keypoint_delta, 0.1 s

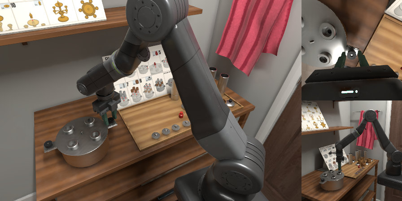R -182 577 583, 0 100 0, 60 0 80, 38. Base. Camera 703, 0 63 78, 100 1 0

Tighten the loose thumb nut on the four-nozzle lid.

R501500499524500491475500512 B500500500
